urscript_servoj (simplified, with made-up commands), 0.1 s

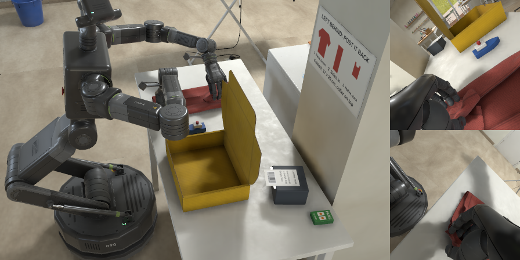R joints 106 47 -97 134 95 -62 -9, 317 -96 32, 2 -23 -97, -8 97 -24, 21, tips 14 30 124, 22 64 126, 3 67 126, -13 69 122, -29 70 110. L joints 87 23 -77 78 106 -55 -40, 559 -38 34, 2 -21 -98, -9 97 -21, 29, tips 15 -26 124, 21 -69 125, 4 -70 125, -13 -70 122, -29 -71 110. Torso joints 177. Base. Camera 94 -1519 1187, 19 73 -66, 97 -25 0
right: servoj([1.8522, 0.8214, -1.6915, 2.3355, 1.6573, -1.0873, -0.1604])
right: rq_move(200)
right: set_thumb([0.014, 0.030, 0.124])
right: set_index([0.022, 0.064, 0.126])
right: set_middle([0.003, 0.067, 0.126])
right: set_ring([-0.013, 0.069, 0.122])
right: set_little([-0.029, 0.070, 0.110])
left: servoj([1.5123, 0.4067, -1.3370, 1.3613, 1.8501, -0.9525, -0.7040])
left: rq_move(179)
left: set_thumb([0.015, -0.026, 0.124])
left: set_index([0.021, -0.069, 0.125])
left: set_middle([0.004, -0.070, 0.125])
left: set_ring([-0.013, -0.070, 0.122])
left: set_little([-0.029, -0.071, 0.110])
set_torso([0.177])
set_base([0.000, 0.000, 0.0000])

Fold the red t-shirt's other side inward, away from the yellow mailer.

right: servoj([1.8137, 0.9040, -1.6677, 2.3456, 1.6845, -1.0233, -0.2473])
right: rq_move(149)
right: set_thumb([0.015, 0.019, 0.125])
right: set_index([0.021, 0.073, 0.126])
right: set_middle([0.005, 0.073, 0.125])
right: set_ring([-0.013, 0.073, 0.122])
right: set_little([-0.028, 0.075, 0.109])
left: servoj([1.5656, 0.3620, -1.3777, 1.3309, 1.8124, -1.0033, -0.6460])
left: rq_move(155)
left: set_thumb([0.015, -0.020, 0.124])
left: set_index([0.021, -0.073, 0.125])
left: set_middle([0.004, -0.073, 0.125])
left: set_ring([-0.013, -0.074, 0.122])
left: set_little([-0.028, -0.075, 0.109])
set_base([0.000, 0.000, 0.0001])
